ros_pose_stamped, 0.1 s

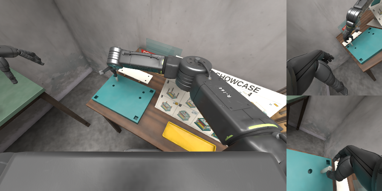R 560 172 111, 4 0 -100, 85 53 3, 18, tips 13 18 104, 13 61 105, 5 36 62, -9 34 55, -18 33 50. L 393 411 297, 0 0 -100, -91 43 0, 81, tips 13 10 103, 18 -89 104, 3 -90 105, -11 -90 102, -24 -88 86. Base. Head 0 58. Camera 122 3 575, 52 0 -85, 0 -100 0
right_pose: {position: {x: 0.5600, y: 0.1723, z: 0.1106}, orientation: {x: 0.484, y: 0.875, z: 0.008, w: 0.018}}
right_gripper: {position: 0.0185}
right_thumb: {thumb_x: 0.0131, thumb_y: 0.0178, thumb_z: 0.1039}
right_index: {index_x: 0.0129, index_y: 0.0613, index_z: 0.1051}
right_middle: {middle_x: 0.0054, middle_y: 0.0364, middle_z: 0.0624}
right_ring: {ring_x: -0.0086, ring_y: 0.0337, ring_z: 0.0551}
right_little: {little_x: -0.0181, little_y: 0.0326, little_z: 0.0497}
left_pose: {position: {x: 0.3927, y: 0.4110, z: 0.2966}, orientation: {x: 0.536, y: -0.844, z: 0.000, w: 0.001}}
left_gripper: {position: 0.0806}
left_thumb: {thumb_x: 0.0127, thumb_y: 0.0104, thumb_z: 0.1033}
left_index: {index_x: 0.0177, index_y: -0.0890, index_z: 0.1042}
left_middle: {middle_x: 0.0034, middle_y: -0.0895, middle_z: 0.1052}
left_ring: {ring_x: -0.0105, ring_y: -0.0901, ring_z: 0.1021}
left_little: {little_x: -0.0237, little_y: -0.0879, little_z: 0.0857}
base: {forward: 0.0000, left: 0.0000, turn_left: 0.000}
head: {pan: 0.000, tilt: 1.018}

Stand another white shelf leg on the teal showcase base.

right_pose: {position: {x: 0.5221, y: 0.1603, z: 0.1307}, orientation: {x: 0.484, y: 0.875, z: 0.007, w: 0.018}}
right_gripper: {position: 0.0190}
right_thumb: {thumb_x: 0.0130, thumb_y: 0.0176, thumb_z: 0.1038}
right_index: {index_x: 0.0131, index_y: 0.0610, index_z: 0.1050}
right_middle: {middle_x: 0.0054, middle_y: 0.0370, middle_z: 0.0620}
right_ring: {ring_x: -0.0087, ring_y: 0.0340, ring_z: 0.0548}
right_little: {little_x: -0.0175, little_y: 0.0327, little_z: 0.0492}
